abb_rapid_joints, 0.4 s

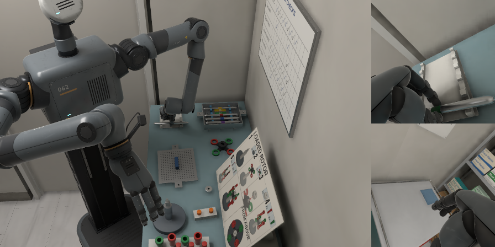R joints 87 51 -55 85 -113 85 -130, 627 -55 471, 0 0 -100, 100 0 0, 96, tips 17 -13 122, 29 106 124, 6 107 125, -18 107 121. L joints 3 98 -81 119 -115 54 24, 10 403 27, 0 0 -100, 98 -22 0, 0, tips 16 -35 123, 24 -57 125, 6 -44 69, -13 -41 61. Torso joints 845. Base. Camera 1101 -245 1175, -61 42 -67, 58 81 -2
T_ROB_R: MoveAbsJ [86.6,51.3,-55.5,85.0,-113.4,85.3,-130.4], vmax, fine, tool0;
T_ROB_R: g_MoveTo 96.0;
T_ROB_R: Set_thumb [16.8,-12.7,121.9];
T_ROB_R: Set_index [29.1,105.9,123.5];
T_ROB_R: Set_middle [5.6,107.0,124.6];
T_ROB_R: Set_ring [-18.0,106.8,121.1];
T_ROB_L: MoveAbsJ [2.7,97.9,-81.3,119.5,-115.4,54.2,23.6], vmax, fine, tool0;
T_ROB_L: g_MoveTo 0.0;
T_ROB_L: Set_thumb [15.8,-35.5,123.1];
T_ROB_L: Set_index [24.4,-57.2,124.6];
T_ROB_L: Set_middle [5.6,-43.8,69.1];
T_ROB_L: Set_ring [-13.3,-40.6,61.4];
Set_torso [845.2];
Set_base [0.0,0.0,0.0];

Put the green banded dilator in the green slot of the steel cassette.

T_ROB_R: MoveAbsJ [86.6,51.4,-55.4,85.0,-113.4,85.2,-130.4], vmax, fine, tool0;
T_ROB_L: MoveAbsJ [2.8,108.0,-80.5,126.6,-111.7,53.0,20.4], vmax, fine, tool0;
T_ROB_L: Set_thumb [17.8,-47.3,119.6];
T_ROB_L: Set_index [23.4,-45.4,119.8];
T_ROB_L: Set_middle [5.6,-43.9,65.2];
T_ROB_L: Set_ring [-13.3,-41.6,57.5];
